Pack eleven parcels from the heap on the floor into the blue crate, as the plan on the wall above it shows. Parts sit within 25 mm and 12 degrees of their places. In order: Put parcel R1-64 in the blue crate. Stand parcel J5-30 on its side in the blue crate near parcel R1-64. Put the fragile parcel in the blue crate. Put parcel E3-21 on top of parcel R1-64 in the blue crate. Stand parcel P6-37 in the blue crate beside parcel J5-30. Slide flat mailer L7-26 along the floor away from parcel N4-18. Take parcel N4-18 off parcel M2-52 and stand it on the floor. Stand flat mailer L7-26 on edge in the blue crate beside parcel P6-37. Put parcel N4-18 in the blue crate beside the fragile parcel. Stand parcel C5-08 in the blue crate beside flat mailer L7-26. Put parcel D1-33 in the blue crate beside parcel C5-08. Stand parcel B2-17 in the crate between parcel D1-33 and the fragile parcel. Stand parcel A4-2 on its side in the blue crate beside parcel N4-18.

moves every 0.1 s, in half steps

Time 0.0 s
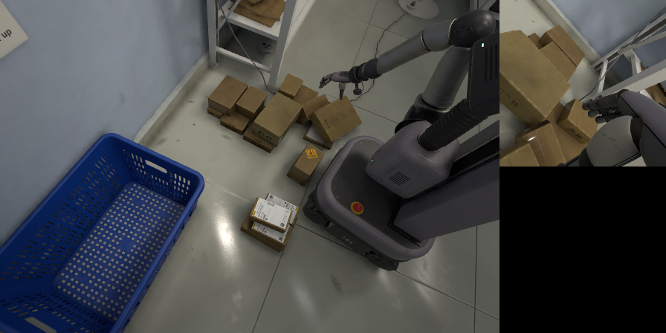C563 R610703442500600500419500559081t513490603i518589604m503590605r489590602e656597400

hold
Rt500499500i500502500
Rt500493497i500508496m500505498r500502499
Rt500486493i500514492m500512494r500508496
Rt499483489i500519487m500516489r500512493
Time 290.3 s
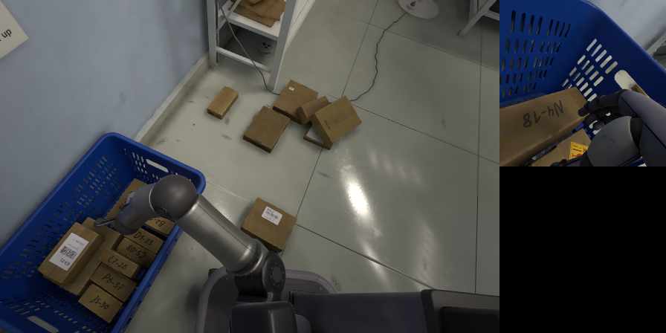C563 R418731321473596500500499600061t512502605i518576605m503576605r490577602e475629294

R436464502502456522500
R435462498501456520500
R435458496503456520500
R436454493503456520500
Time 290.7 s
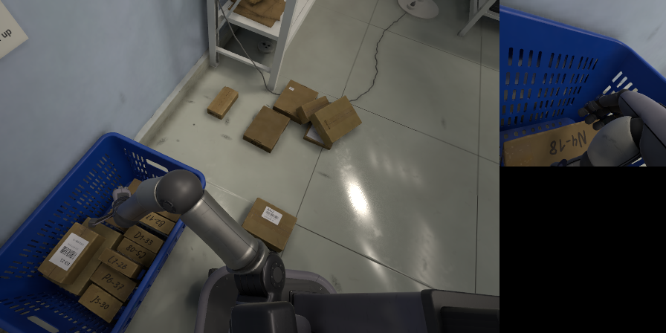C563 R408726320464593494478498598061t512502605i518576605m503576605r490577602e477628296

R438452491503456522500
R439448489503456522500
R441446486505456521500
R444442483505456521500
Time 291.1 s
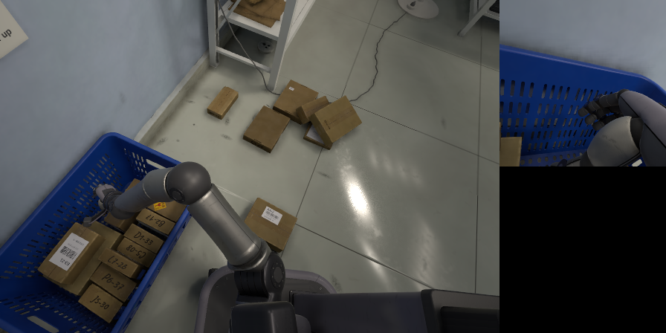C563 R397717318455588485453491588061t512502605i518576605m503576605r490577602e481629301

R448440482505456521500
R452438481505456521500
R456438480507456519500
R465442482506462517500
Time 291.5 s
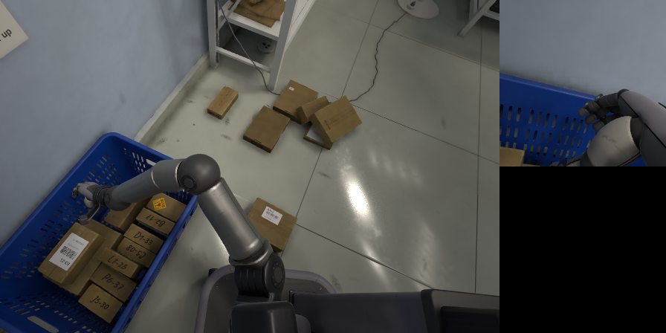C563 R389707314451583475434482573061t512502605i518576605m503576605r490577602e486632307

R473450484506468515500
R482464488505478511500
hold
R495490497
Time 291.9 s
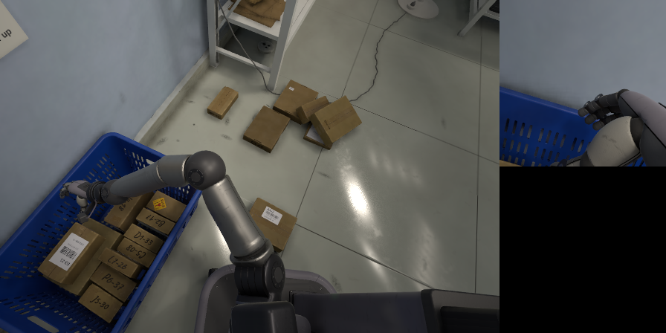C563 R386702313449581472427477564061t512502605i518576605m503576605r490577602e489634311

R500496498500498502500
hold
hold
R500498500
hold
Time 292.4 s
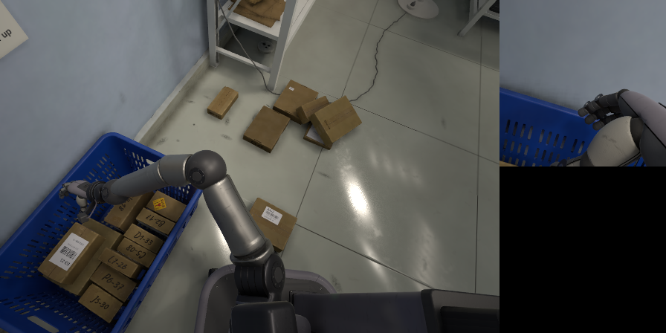C563 R385702313449581471427476564061t512502605i518576605m503576605r490577602e490634312

B495500500
B486500500
B475501500
B465501500
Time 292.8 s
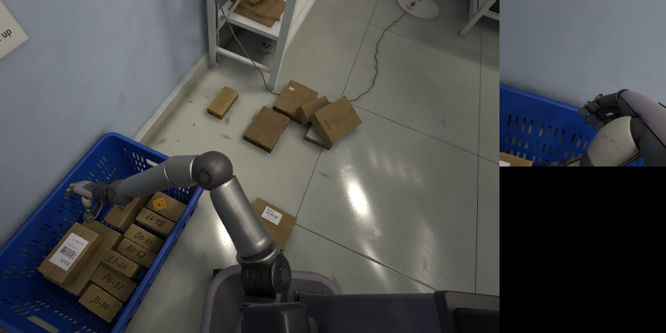C563 R391702312449581471427476564061t512502605i518576605m503576605r490577602e495634311

B456501500
B449501500
B443501500
B439501500
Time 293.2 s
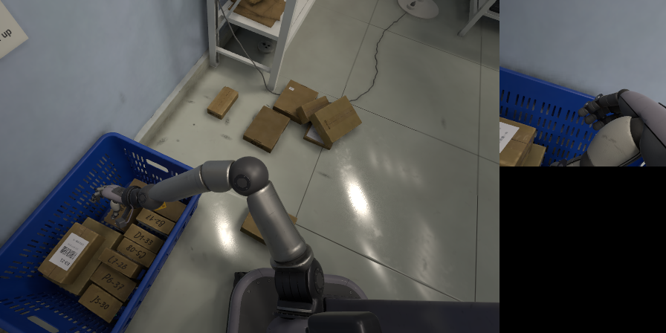C563 R413702309449581471427476564061t512502605i518576605m503576605r490577602e517634308

B436501500
B434501500
B433501500
B434501500
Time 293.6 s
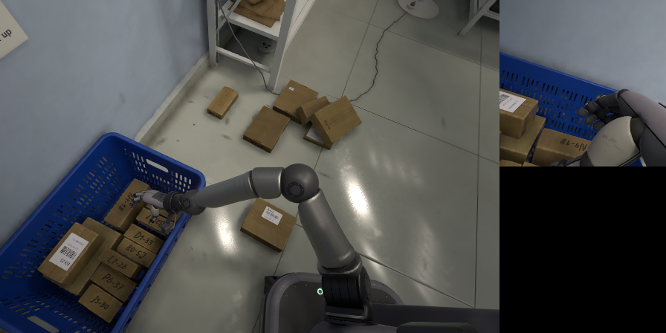C563 R442702306449581471427476564061t512502605i518576605m503576605r490577602e546634305

B438501500
B443501500
B448501500
B455500501
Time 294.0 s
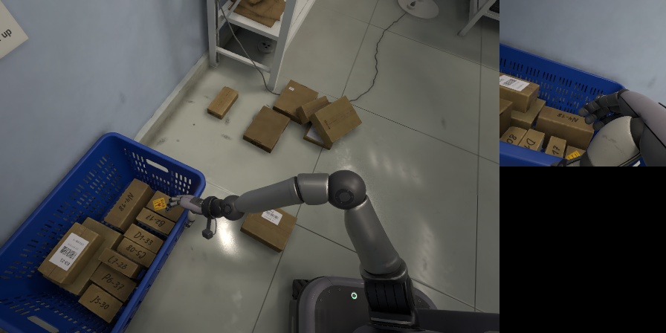C563 R467702303449581471427476564061t512502605i518576605m503576605r490577602e571634301

B464500501
B473501500
B483501499
B492500500
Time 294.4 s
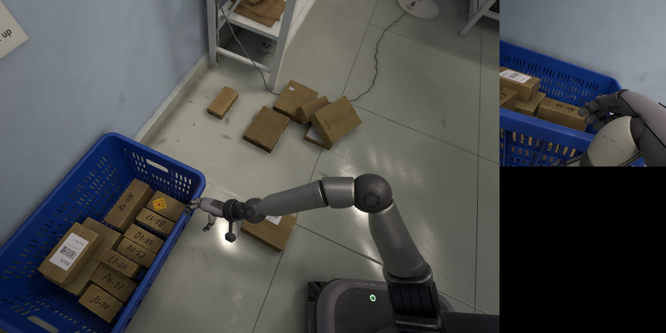C563 R480701301449581471427476564061t512502605i518576605m503576605r490577602e584634300

B492495500
B482487500
B469479500
B460474500
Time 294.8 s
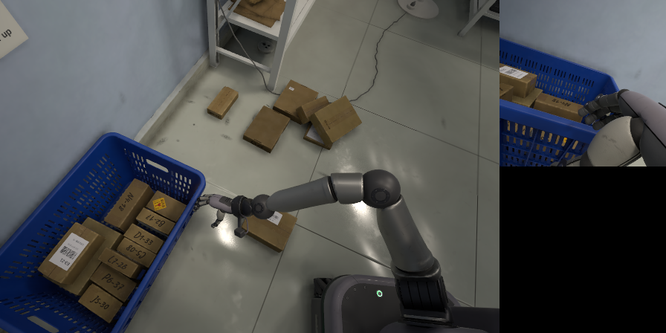C563 R488702305449581471426476564061t512502605i518576605m503576605r490577602e592634304

B459473500
B464476500
B475483500
B489493500
